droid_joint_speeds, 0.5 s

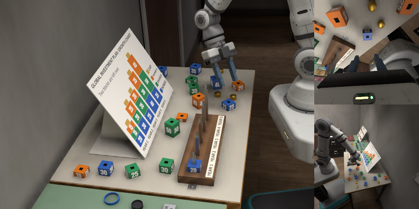R joints 33 13 134 17 61 18, 314 -97 122, -22 45 -86, -89 -45 0, 46. Torso joints 454. Base. Camera 594 1162 861, -2 -84 -54, -99 8 -8

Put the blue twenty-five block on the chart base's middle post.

[0.05, 0.20, 0.04, 0.05, -0.23, -0.11, 0.58, 0.000, 0.000, 0.000, 0.000]
